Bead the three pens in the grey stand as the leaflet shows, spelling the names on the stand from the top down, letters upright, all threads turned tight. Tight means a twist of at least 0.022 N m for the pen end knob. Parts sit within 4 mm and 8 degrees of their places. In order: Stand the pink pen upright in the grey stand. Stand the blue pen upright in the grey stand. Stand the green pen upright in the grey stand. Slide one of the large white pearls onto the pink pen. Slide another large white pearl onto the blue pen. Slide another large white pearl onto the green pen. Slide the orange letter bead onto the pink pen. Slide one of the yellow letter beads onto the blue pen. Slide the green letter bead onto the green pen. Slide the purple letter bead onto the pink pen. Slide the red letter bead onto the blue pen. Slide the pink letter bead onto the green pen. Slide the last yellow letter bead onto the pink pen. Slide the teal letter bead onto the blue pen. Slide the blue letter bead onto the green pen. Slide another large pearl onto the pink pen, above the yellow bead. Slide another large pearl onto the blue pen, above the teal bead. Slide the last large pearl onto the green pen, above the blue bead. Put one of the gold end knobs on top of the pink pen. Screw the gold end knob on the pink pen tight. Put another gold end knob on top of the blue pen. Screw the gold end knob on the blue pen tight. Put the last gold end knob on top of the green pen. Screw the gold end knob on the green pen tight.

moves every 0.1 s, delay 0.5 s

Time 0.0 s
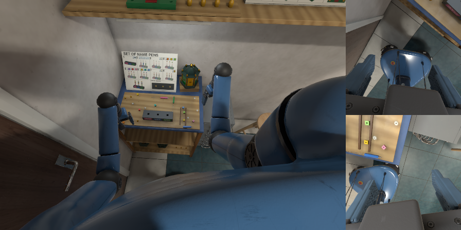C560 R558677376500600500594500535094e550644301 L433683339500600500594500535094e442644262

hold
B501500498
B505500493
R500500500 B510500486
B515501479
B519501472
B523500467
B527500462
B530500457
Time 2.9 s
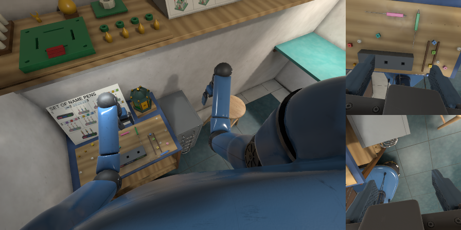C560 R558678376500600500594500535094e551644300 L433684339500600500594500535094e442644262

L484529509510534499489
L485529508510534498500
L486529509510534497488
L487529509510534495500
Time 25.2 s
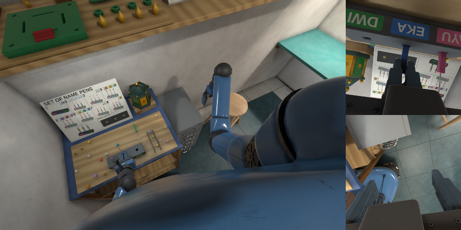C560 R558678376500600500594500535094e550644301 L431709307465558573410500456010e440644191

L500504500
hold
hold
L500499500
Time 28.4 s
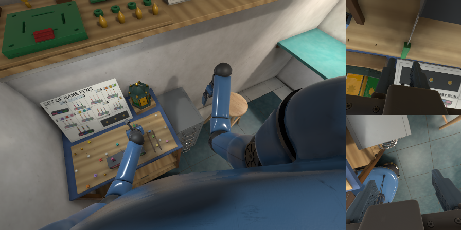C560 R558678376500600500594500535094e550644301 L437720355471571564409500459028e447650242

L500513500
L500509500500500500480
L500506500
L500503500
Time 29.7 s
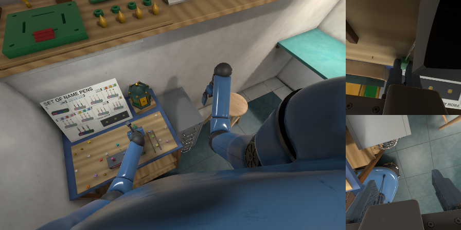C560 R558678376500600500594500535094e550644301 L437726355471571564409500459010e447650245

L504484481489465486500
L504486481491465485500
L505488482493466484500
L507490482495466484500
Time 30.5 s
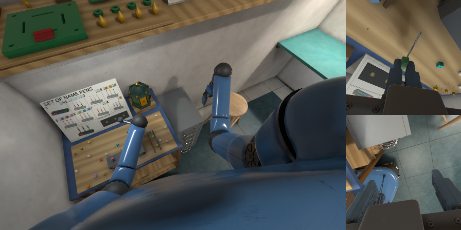C560 R558678376500600500594500535094e550644301 L439709343464592517461502408010e449647254

L507498488506466484500
L507499489508466485500
L506499489510466487500
L505499490512467488500
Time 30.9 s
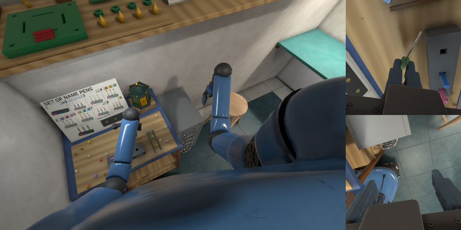C560 R558678376500600500594500535094e550644301 L442706335484599499512501401010e447647256

L504499491514467490500
L503499491515466492500
L502498491516466493500
L501498491516467495500
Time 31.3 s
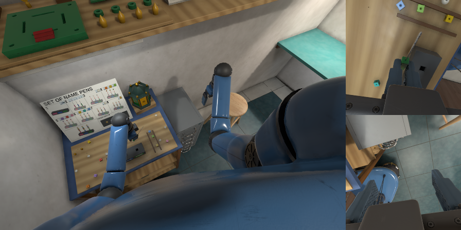C560 R558678376500600500594500535094e550644301 L445705330508599507560501420010e445649246

L500498491516468498500
L499498491515470500500
L499499490514472501500
L499501489513474502500
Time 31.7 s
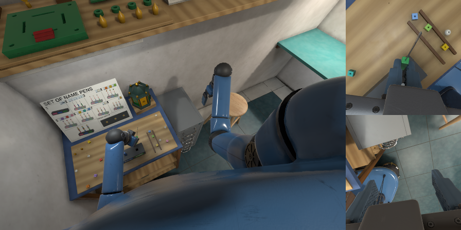C560 R558678376500600500594500535094e550644301 L447705326513594533592501461010e446652227

L499503488511477503500
L500504488508484502500
L501505489505491501500
L500504493502496501500
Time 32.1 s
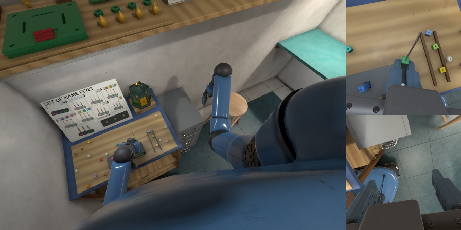C560 R558678377500600500594500535094e550644301 L447704322494582556600501508010e444650210

L500502496501498500500
hold
hold
L500504500
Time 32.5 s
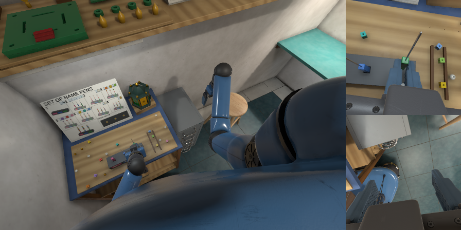C560 R558678376500600500594500535094e550644301 L447705317472572564592500540010e438649205

L500507500
L500508500
L500507500
L500506500
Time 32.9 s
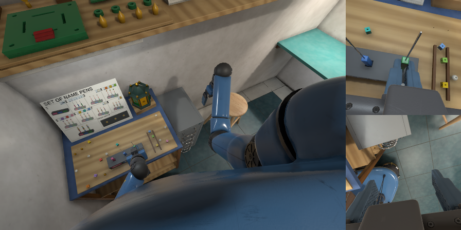C560 R558678376500600500594500535094e550644301 L447706315469570564590500544010e437648204

L500505500
L499504500
L499504501
hold
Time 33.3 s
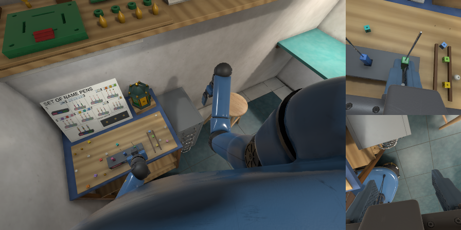C560 R558678376500600500594500535094e550644301 L447709315469570564590500544010e437649205

hold
hold
hold
L500503500
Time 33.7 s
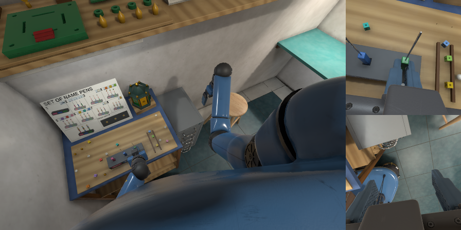C560 R558678376500600500594500535094e550644301 L447711315469570564590500544010e437649205

L500506500
L500507500
L500507500500500501518
L500504500
hold
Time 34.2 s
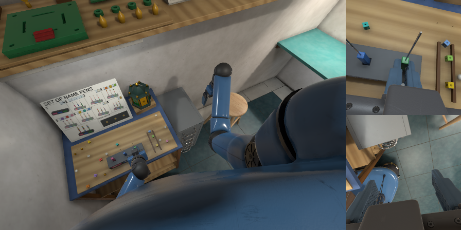C560 R558678376500600500594500535094e550644301 L447712315469570564590500544010e438649205

hold
hold
hold
hold
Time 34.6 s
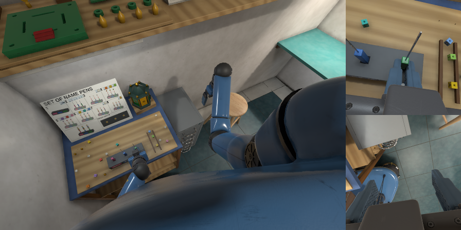C560 R558678377500600500594500535094e550644301 L447715315469570564590500544010e438649206

hold
L502492495
L505484489
L508475484
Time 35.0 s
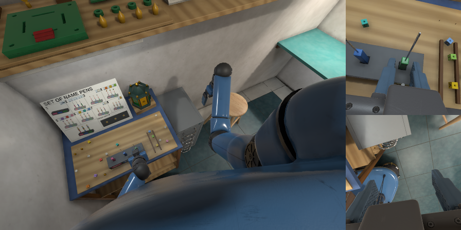C560 R558678376500600500594500535094e550644301 L447715315469570564590500544028e438649206

L510469483499500499500
L512469492498501498500
L514473507495502498500
L514482530492503497500
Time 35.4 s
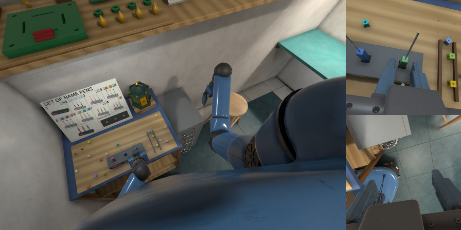C560 R558678376500600500594500535094e550644301 L447712313469570564590500544028e437649205

L513492548490504496500
L513496555489505495500
L513496555489506495500
L513495555489506496500
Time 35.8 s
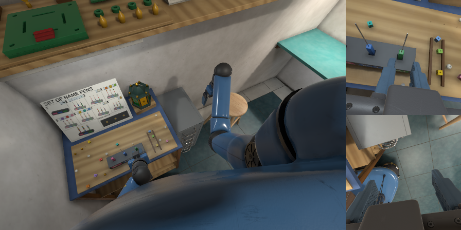C560 R558677377500600500594500535094e551644301 L452700309471572563590500543028e433647202

L512495554488505496500
L512495554488505496500
L513495553489505496500
L513495553489505497500
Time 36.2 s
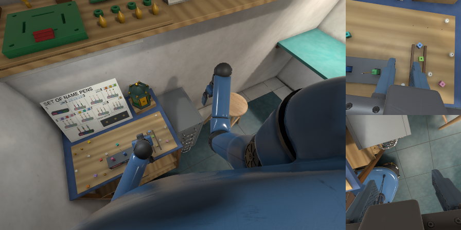C560 R558678376500600500594500535094e550644301 L458696329480583552593500537028e443651219

L512494553489505497500
L510495547490505497500
L509496539491504498500
L507496529493503498500
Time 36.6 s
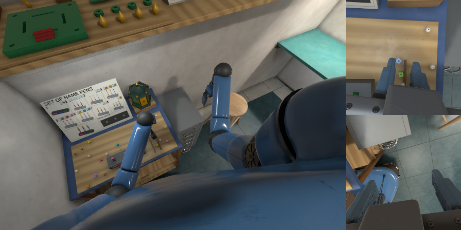C560 R558677377500600500594500535094e550644301 L464695353488592538596500529028e451648250

L504497519496502499500
L502499510
L501499503500500500500
hold
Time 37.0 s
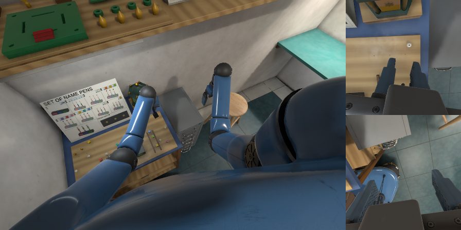C560 R558678376500600500594500535094e550644301 L469693375495597523598500522028e456634280

hold
hold
R500503500 L500503500
R500509500e500509500 L500509500e499509500
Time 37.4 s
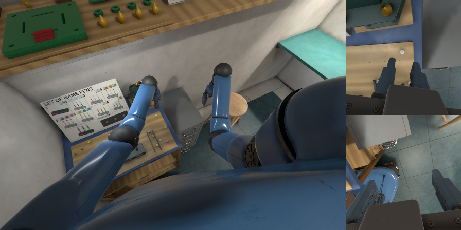C560 R558678376500600500594500535094e550644301 L471692383496598517598501519028e458619295

R500516499e500518500 L500516500e499518500
R500522500e500522500 L500522499e499522500
R500524500e500521499 L500524500e500519501
R500524500e500520499 L500524500e500518502
R500520500e500520500 L500519500e500519501
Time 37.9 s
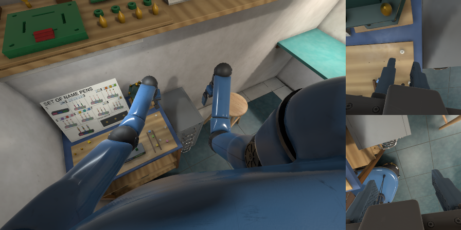C560 R558678377500600500594500535094e550644301 L471692383496598518598500519028e459619295

R500519500e500520500 L500519500e499520500
R500519500e500520500 L500520499e499520500
R500518500e500520500 L500519500e499519500
R500518500e500520500 L500518500e499520500
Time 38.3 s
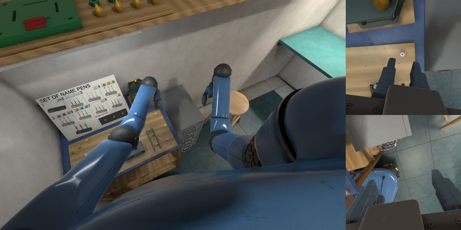C560 R558679376500600500594500535094e550644300 L471693382496598518598500519028e459619295

R500519500e500520500 L500519500e499520500
R500519499e500520500 L500519500e499520500
R500516499e500520501 L500516500e499521500
R500510500e500516502 L500510500e499519499
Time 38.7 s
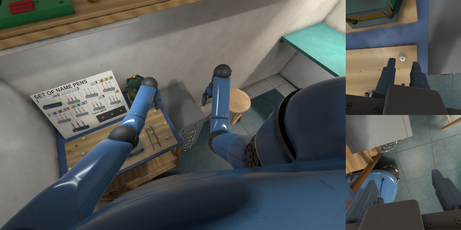C560 R558680377500600500594500535094e550644300 L471694383496598518598500519028e459619295

hold
hold
hold
hold
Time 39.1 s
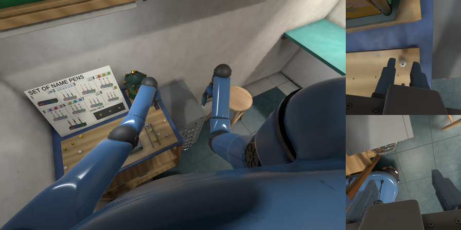C560 R558679376500600500594500535094e550644300 L471694383496598518598500519028e459619295

hold
L500507499
L500513499
L500513499
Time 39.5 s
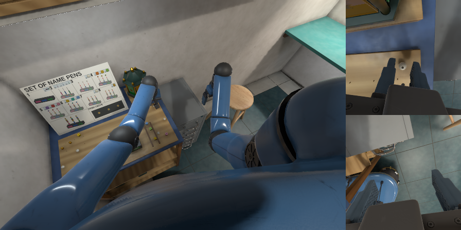C560 R558677376500600500594500535094e550644301 L471692383496598518598500519028e459619295

L500510500500500500488
L500507500
hold
L500500500
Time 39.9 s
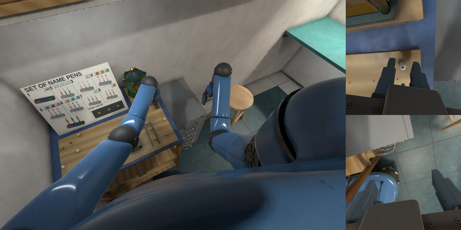C560 R558678377500600500594500535094e550644301 L471693383496598518598500519028e459619295

hold
L500500499500500500496
hold
L500500500
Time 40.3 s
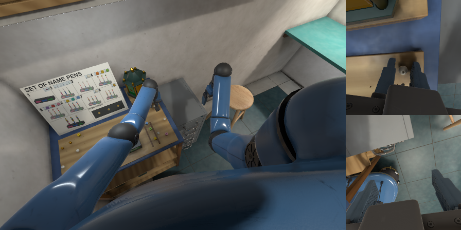C560 R558678377500600500594500535094e550644301 L471698382496598517598501519028e459617297

hold
hold
hold
R500498499 L500498500
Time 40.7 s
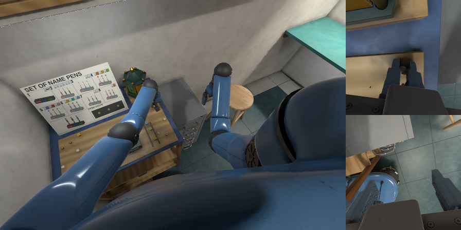C560 R558678377500600500594500535094e550644301 L471698382496598517598501519015e459617297

R500493499e500493500 L500493500e499494500
R500486500e500485500 L500486499e500485500
R500479500e500479500 L500479499e499480499
R500474499e500478501 L500474499e499481498
R500473500e500478502 L500473500e499482498
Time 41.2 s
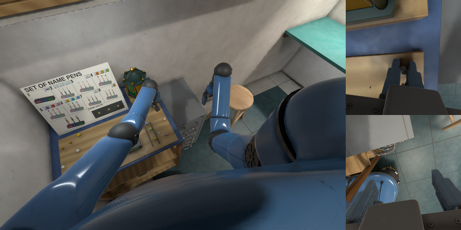C560 R558678377500600500594500535094e550644301 L471698382496598517598501519015e459617297

R500477500e500479501 L500477500e499481499
R500481500e500480500 L500481500e500480500
R500481500e500480500 L500481500e500480500
R500480500e500480500 L500479500e499481500
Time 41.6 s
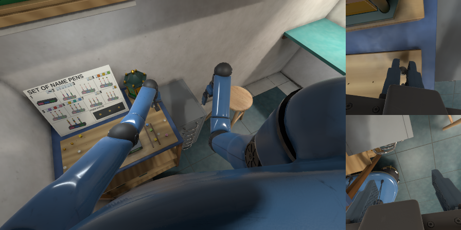C560 R558677376500600500594500535094e550644301 L471698382496598517598501519015e459617297

R500480500e500480500 L500480499e500480500
R500481499e500480499 L500481499e500479500
R500480499e500480499 L500480500e500479500
R500482500e500480499 L500483500e500479501
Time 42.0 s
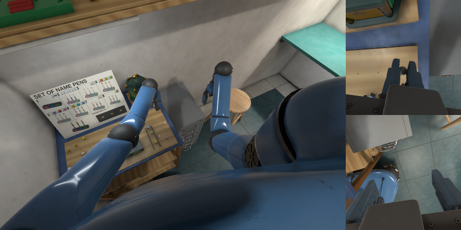C560 R558676376500600500594500535094e550644301 L471696383496598517598500519015e459618296

R500489500e500483498 L500489500e500479503
R500496500
hold
hold
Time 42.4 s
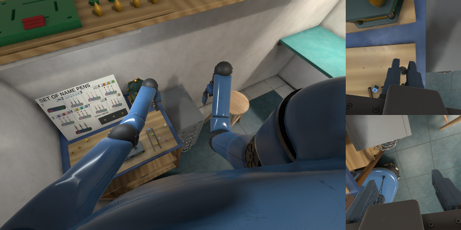C560 R558676376500600500594500535094e550644301 L471696382496598517598501519015e459618296

hold
hold
L494498491
L487496482
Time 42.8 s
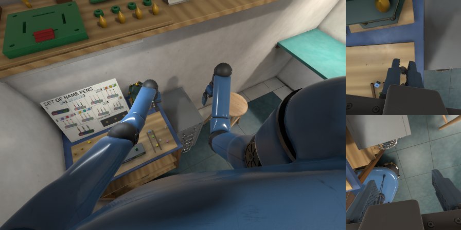C560 R558678377500600500594500535094e550644301 L471698383496598517598501519015e459616297

L481496472500501500500
L476494465
L471494457500501500500
L467493452
